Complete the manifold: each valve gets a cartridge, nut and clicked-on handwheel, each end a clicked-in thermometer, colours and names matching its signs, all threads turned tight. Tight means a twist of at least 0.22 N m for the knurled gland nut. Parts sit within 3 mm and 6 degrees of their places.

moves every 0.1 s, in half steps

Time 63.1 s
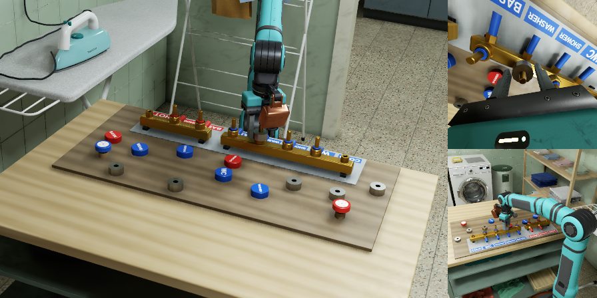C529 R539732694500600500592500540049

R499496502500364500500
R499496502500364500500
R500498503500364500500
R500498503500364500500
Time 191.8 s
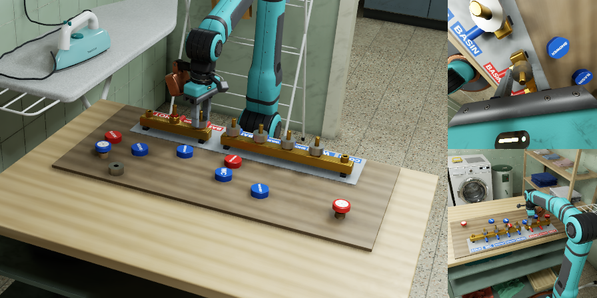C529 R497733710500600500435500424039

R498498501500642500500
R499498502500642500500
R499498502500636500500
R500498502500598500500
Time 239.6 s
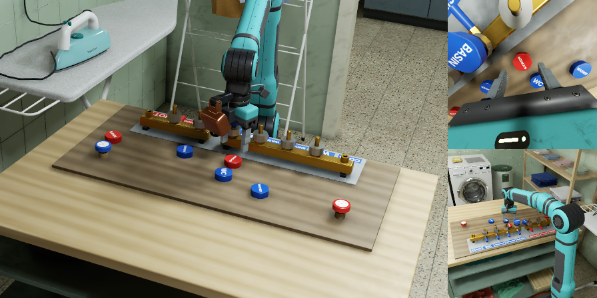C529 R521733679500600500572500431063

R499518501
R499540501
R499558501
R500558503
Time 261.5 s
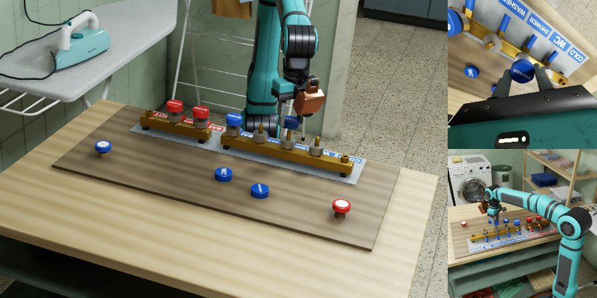C529 R558718686500600500592500540046

hold
hold
R498498504
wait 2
R499508502
R499520502
R499526502
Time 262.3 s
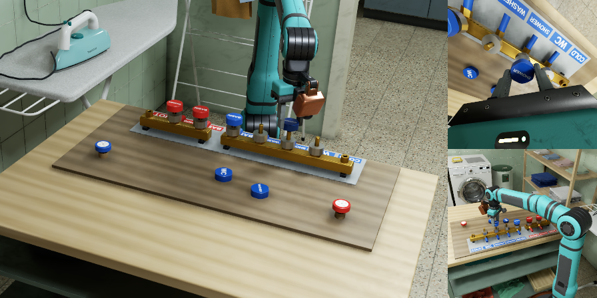C529 R558719686500600500592500540046

R499524502
R499520502
R499522502
R499524502
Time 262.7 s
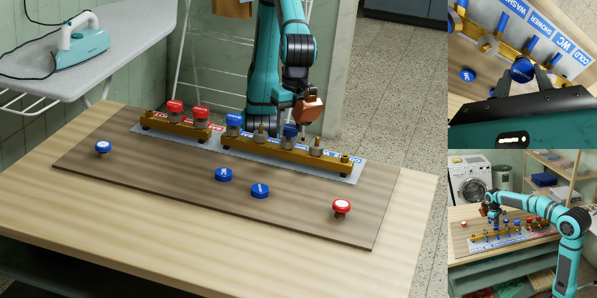C529 R558724686500600500592500540046

R498526504
R498524504
R499528502
hold
hold
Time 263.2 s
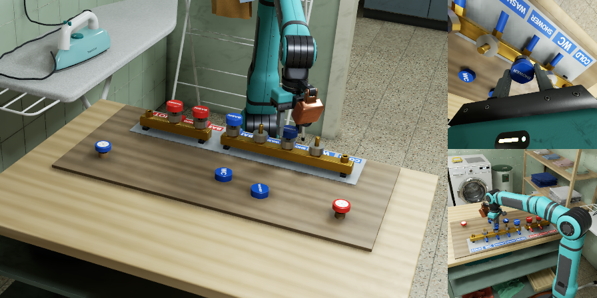C529 R558725686500600499592500540046

R499528502
hold
hold
R499516502
R498506504
R498500504
R498494504
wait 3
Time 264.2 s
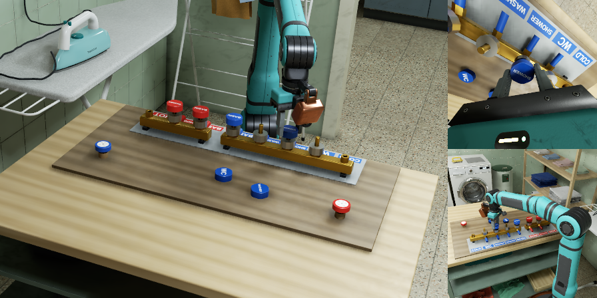C529 R558725686500600499592500540046

R498494504502500501517
hold
R499494502
hold
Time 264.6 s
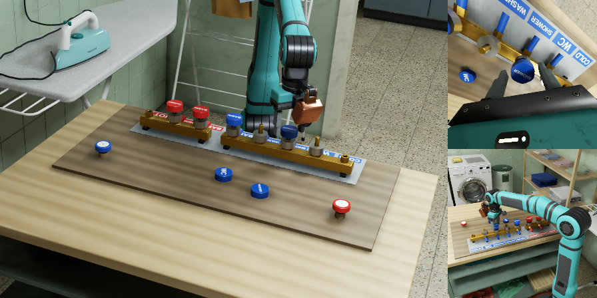C529 R557724687500600500592500540063

R499484502
R497460501
R491446490
R484450471498502499500
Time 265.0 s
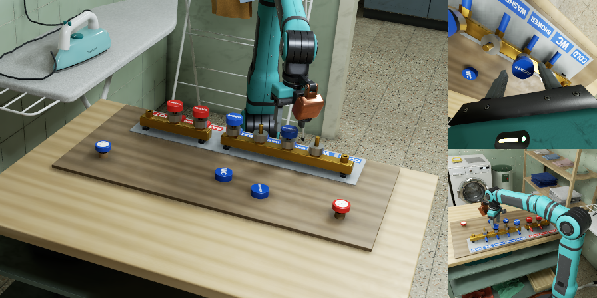C529 R557721686500600500592500540063

R473470442500504500500
R460490415500504500500
R451510399500506500500
R449530394500506500500
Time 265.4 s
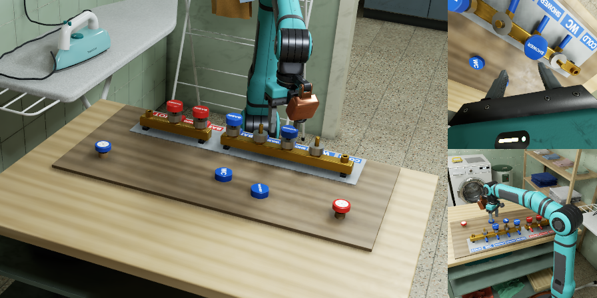C529 R553716676500600500592500538063

R447544396500506500500
R449554400500506500500
R451558404497506501500
R456556411497506501500
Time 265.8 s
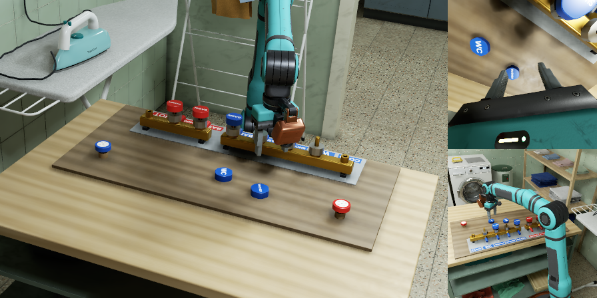C529 R543726655500600501594499534063

R463546425497506501500
R471534443
R481520464500504500500
hold
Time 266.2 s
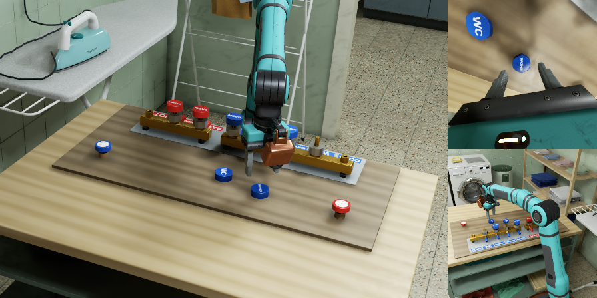C529 R537733644500600500595500531063

R497502495
hold
hold
R499518502
R499540502
